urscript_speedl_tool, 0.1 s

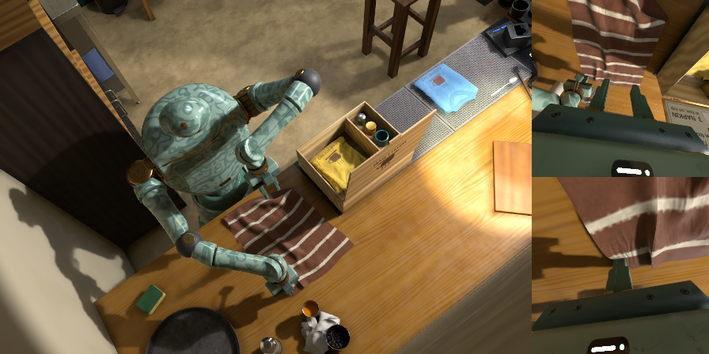R -159 1635 332, 15 97 -17, 80 -2 60, 0. L -188 1381 623, 19 95 -25, 80 0 60, 37. Base. Camera 1650, -13 89 44, 99 15 0

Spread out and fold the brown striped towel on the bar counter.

speedl(in_tool([0.007, -0.001, -0.053, 0.03, 0.04, -0.02]), a=5) # right
rq_move(204) # right
speedl(in_tool([0.000, 0.000, 0.000, 0.00, 0.00, 0.00]), a=5) # left
rq_move(169) # left
set_base([0.000, 0.000, 0.00])
